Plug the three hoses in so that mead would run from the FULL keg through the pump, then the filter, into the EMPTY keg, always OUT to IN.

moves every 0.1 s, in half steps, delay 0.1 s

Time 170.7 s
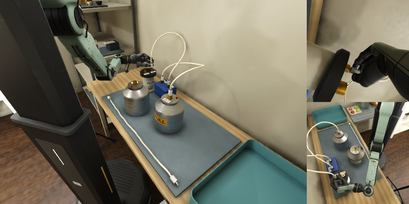C538 R494623532577510437563484576013t519539648i532572650m508572649r487552567e425604460

R498512498504500499500m499481491
R499514496504500499500
R499516496504500499500
R499520496506500499500
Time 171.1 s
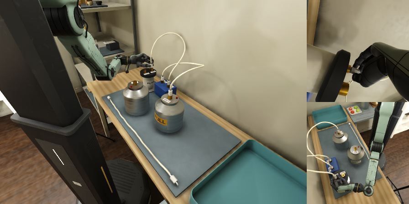C538 R493624532578511438563479575013t518540648i530572650m507572650r487552567e425604460

R499522496507502497500
R499526496507502497500t507539482i497478491
R499528496504500499500
R499530494504500501500
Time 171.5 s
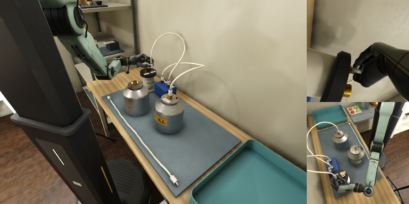C538 R493626532578511438562472573013t515541647i531572650m507575650r487552567e425603460

R497526493502500500500
R497526493502500502500
R499524494499502504500
R501516496491502506500
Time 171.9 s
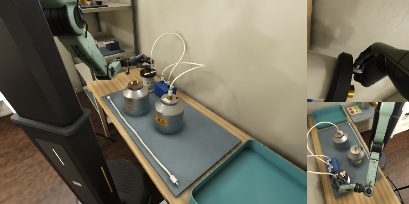C538 R493626532578512439561469573013t514543647i531573650m507576650r487552567e425603461

R502508498484500511500
R502500498486500511500
R502494498490500508500
R502496500493500505500
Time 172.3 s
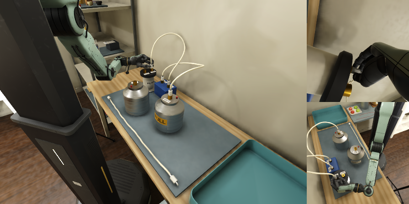C538 R493625532578510438563479575013t518541648i531573651m507574650r487552567e425604460

R500500498
hold
Rt505534485i496479492m500482492
Rt505537482i496477490m499480490
hold
R500502498t503529488i496483493m499485493
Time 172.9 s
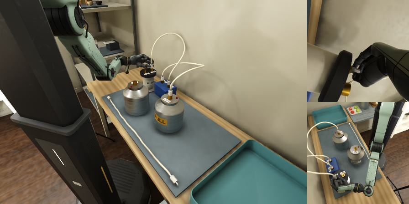C538 R493625532578510438563481575013t518541648i533573650m506574650r487552567e425604460

Rt501510497i498494498m501495498
Rt501500500i499501500m501500500
Rt500499500m501501500
Rt500499500i500501500
Rm500501500
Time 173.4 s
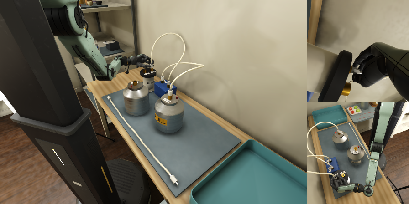C538 R493625532578510438563481575018t518539648i532576651m508576650r487552567e425604460

Rt500497500i500502500m500502500
Rt501493500i499507499m500506499r500498503
Rt501489500i499510499m501510499r500497507
Rt501492500i499507499m501510499r500497508
Rt501496501i499502500m500503500r500498507
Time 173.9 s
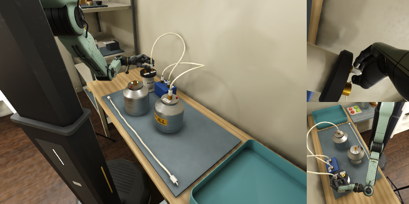C538 R494625532578510438563481575034t519531648i531584650m508584650r487549572e425604459

Rm500498500r500499505
Rr500500504
hold
R497500504
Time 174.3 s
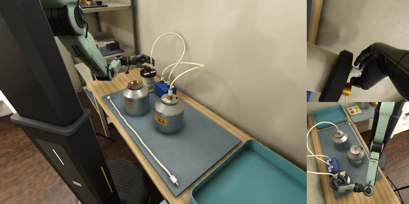C538 R493625532578510438563481575036t519529649i530584650m508584649r487548579e425604459

R481498515502500500500
R462496525504500503500
R437496530510500510500
R422496525517500516500
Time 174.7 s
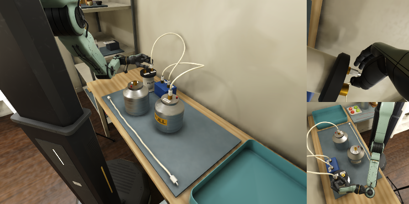C538 R488625536577513438563481575036t519529649i530584650m508584649r487548580e421601464

R421498509524500521500
R428506492527500526500
R435512479527498526500
R440516472526498525500
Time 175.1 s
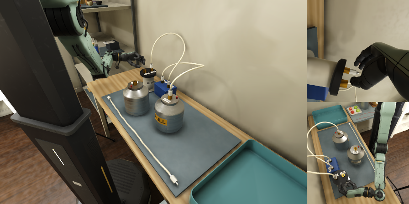C538 R471626537574537443566477572036t519529649i530584650m508584649r487548580e416604459

R444522464526500525500
R446524463526500525500
R451528458525500527500
R454530456525500527500
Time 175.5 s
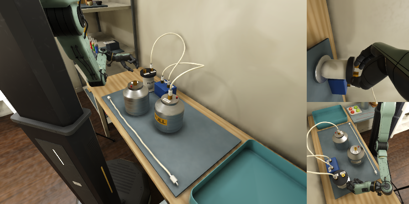C538 R457632530565561455569477568036t519529649i530584650m508584649r487548580e414612446

R454530452525500527500
R454530452525500527500
R455530450525500527500
R455530448523500527500
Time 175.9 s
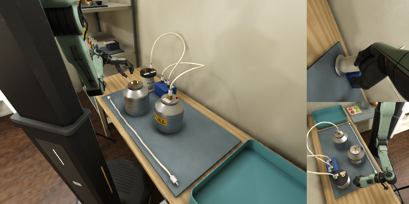C538 R446640520550581470573478564036t519529649i530584650m508584649r487548580e414619431

R454528446523500527500
R452526444523502529500
R449526441520504531500
R445526440520504531500
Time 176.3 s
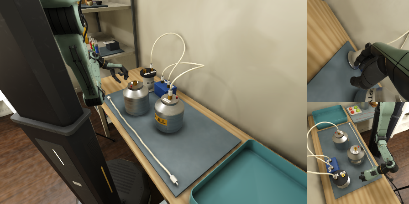C538 R436646511534593484577482561036t519529649i530584650m508584649r487548580e416622418

R443524438520504531500
R442524433518506532500
R442528433516506532500
R445536438515506529500
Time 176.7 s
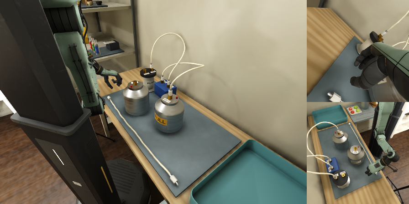C538 R421652496509600501582492556036t519529649i530584650m508584649r487548580e423624396

R462546456510506522500
R478550475504504513500
R492534490
R498512498499500504500
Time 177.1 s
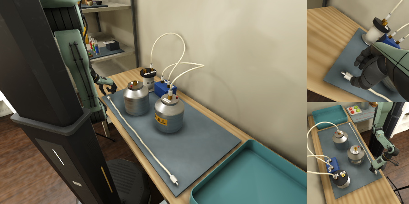C538 R412661487496600507585500553036t519529649i530584650m508584649r487548580e427623387

hold
hold
R500514500500504498500
R500528502500506498500
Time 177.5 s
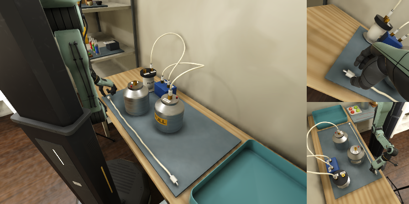C538 R412662487495600507585501553036t519529649i530584650m508584649r487548580e427623387

R500532502500506498500
R500530502500506498500
R500528500500504500500
R500524500500502500500
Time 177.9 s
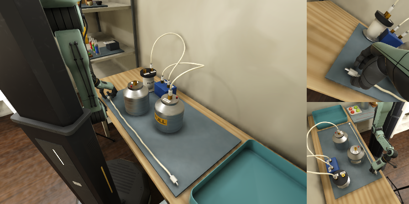C538 R412668488496600508587499549036t519529649i530584650m508584649r487548580e427623388

hold
R500504500
hold
hold
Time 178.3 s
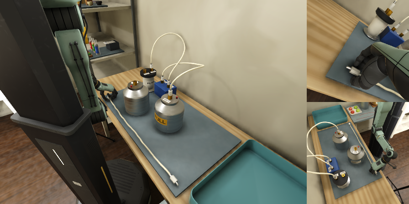C538 R412672488496600508588499548036t519529649i530584650m508584649r487548580e427623388

Rt500502500i500498500m500499501
Rt500505500i500495500m500496501
Rt500505500
R500502500t500505500i500495500m500495500
Rt500505500i500495500m500494500
Rt500504500i500495500m500494499
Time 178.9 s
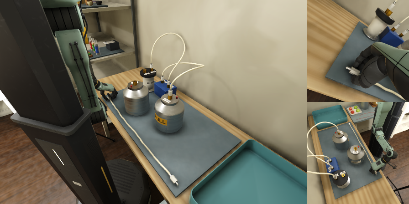C538 R413671488497600508588499548027t520534649i530579650m508582650r487548580e427623388

Rt500505500i500495500m500494500
Rt500500499i500497500m500494499
Rt500499500i500500499m500494500
Rm500494500
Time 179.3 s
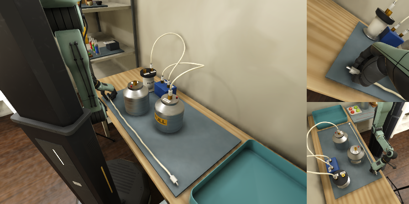C538 R413671488497600508588499548019t519537649i531575650m509575650r487548580e427623388

Ri500501500m500498500
Rt501507499i500496500m499498499r500500499
Rt501513496i499493499m499495497r500500496
Rt501516495i499491497m499493496
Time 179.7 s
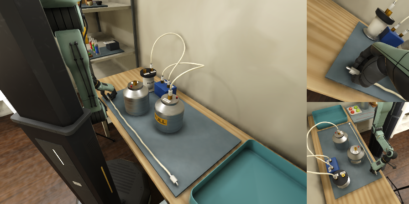C538 R413671488497600508588499548019t520536649i531575650m509574650r487548579e427623388

R500498500m500493497r500500496
R499472504i499491497m500492497r500500497
R502440513499498496500t502512497i499493498m500494498r500500497
R509420528498492489500t502511498i499494499r500501497
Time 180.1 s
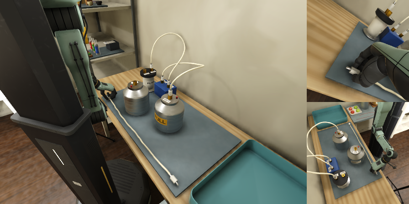C538 R413667488497600508587499548016t519538648i531573649m508573649r487549574e426623389

R514412544495486483500t502512497r500501497
R520418553493482476500t502514496i498493498m499493498r500501497
R525428558489480471500t502515495i498492497r500501497
R531436559488480469500r500501497
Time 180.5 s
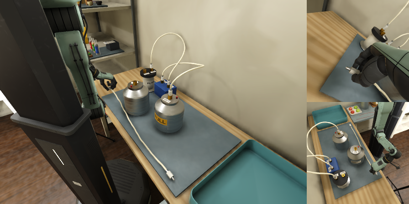C538 R417649498511599504580489559016t519538649i531573650m508573650r487550570e420624402

R536440556488482469500m500493497r500501498
R537444550485484471500
R538446546483484470500
R540448543483486470500
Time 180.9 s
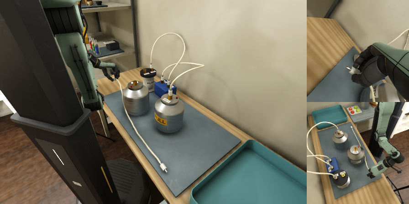C538 R426636509532594495568480570016t519538648i530573650m508573650r487551568e415622415

R543450541482488470500
R542454537480490469500
R542454535480490469500
R545458531480492469500
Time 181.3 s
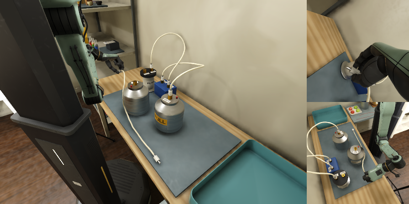C538 R436625517554583485557478579016t520538648i530573650m508573650r487551568e413620427

R547462530480492469500t501513496i499493498m500494497r500501499
R548468526479492471500t501512497m500495498
R549472522479492471500t500511497i499494498
R552480516480494469500m500496498
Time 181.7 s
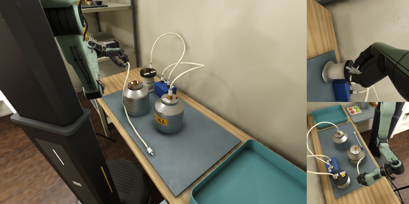C538 R448616523571566476547480586016t520537648i531573650m508573650r487552567e413617434

R553486512479494471500t500512497m500495498
R556494507477494471500t500514496i499493498
R559500501477494471500t501515496i499492498m499494498
R562506498477496471500
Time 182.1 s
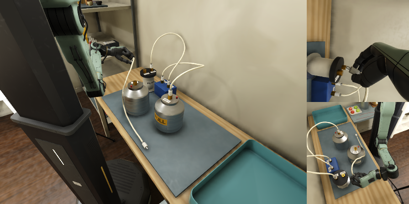C538 R460613525585544469540486591016t520537648i531573650m508573650r487552567e416617434

R562510498477496471500
R562514496477496471500t500515496m500494497
R560520496479498473500
R545530497483498480500
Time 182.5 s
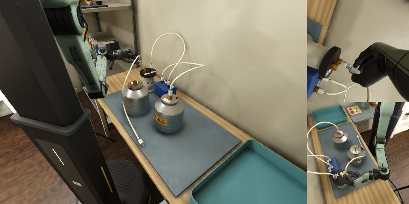C538 R474614524592519465536494593016t520538648i531573650m508572650r487552567e419619431

R529538498488498487500
R515526499
hold
hold
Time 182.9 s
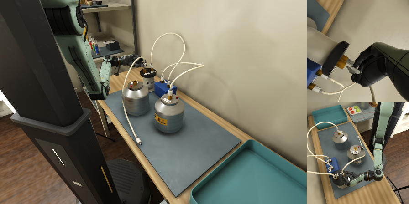C538 R480619524593509465535498594016t520538649i531573650m508573650r487552567e420619430

R498500498
hold
R500500500
hold
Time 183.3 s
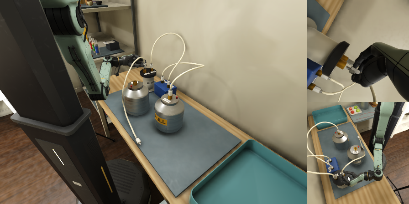C538 R480619524593509465535498594016t520538649i531573650m508573650r487552567e420619430

hold
hold
R500502498504500501500t500518494i498489496m500492497r500500501
R499506496508500502500t501527490i498485495m500488495
R499508496508500502500t502530488i497483494m499487494
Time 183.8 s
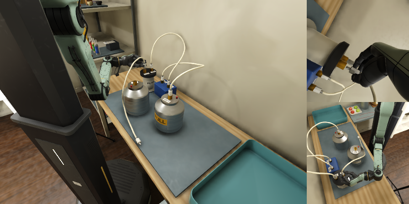C538 R480620523593511465535495594015t519538648i531573650m508573650r487552568e420619429

R500508500t503534486i497482493m499484493
R500510500t505538484i496480492m498482492
R500510500t506539482i496479491m499481491
R500512498500500500500
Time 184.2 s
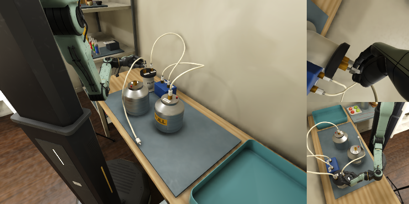C538 R480622524593511466535493593013t518540648i530573650m507572650r486552568e420619429

R500512498i497478491r500500499
R501512496500500500500
R501512496502500502500
R500510498502500502500
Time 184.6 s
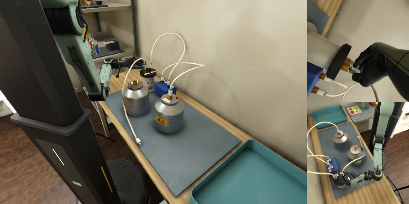C538 R480623523593512466535492593013t519540648i530573650m508573650r487552567e420620428

R501512496502500500500
R501514496504500501500
R501516496504502501500
R501520496504502501500
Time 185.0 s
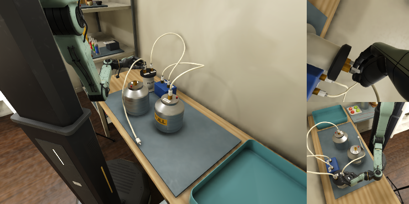C538 R480624523593512466535488593013t518540648i530573650m508573650r487552567e420620428

R499522494506500501500
R499524494506500501500
R501520494504500501500t506537483i497477490m499480490
R501524494502500502500t507537482i497479491
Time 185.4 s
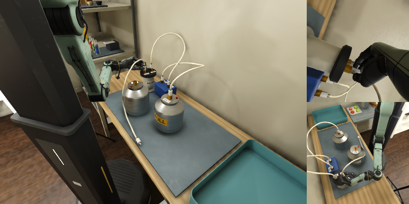C538 R480625523594513467535482592013t517541647i531573650m508574650r487552567e420620427

R499526494502502502500
R499528494
R501526494497500504500
R501518496491500504500
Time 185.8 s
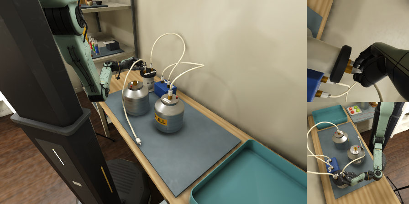C538 R480625523594513468535479591013t515542647i531573650m507575650r487552567e420620427

R500508498483500505500
R500500500483500505500
R500496500487500504500
hold
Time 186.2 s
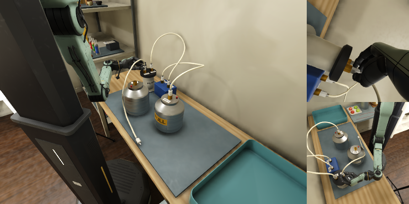C538 R480625523594512467535488593013t519541647i531574650m508573650r487552567e420620427

R500502498
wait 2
Rt502520493i498489496m499490496
Rt499500500i500499500m500499500
Rt500499500i500501500m500501500
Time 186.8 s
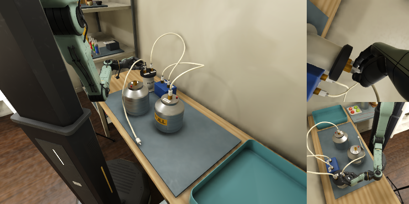C538 R480625523594512467535489593015t519540648i532575650m507574650r487552567e420620427

hold
Rt500500499i500500499
Rt500499500i500501500m500501500
Rt500495500i500504500m500504500r500500501
Rt501490501i499508500m501509500r500498506
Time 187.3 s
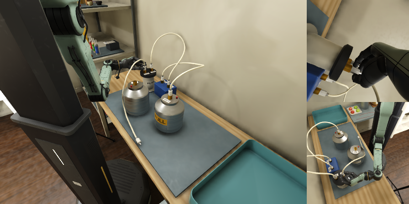C538 R480625523593512466535489593020t519538648i532578650m508577650r487552567e420620427

Ri499508500m501511499
Ri499504500m500506500r500499506
Rm500501500r500499506
Rm500498500r500499506
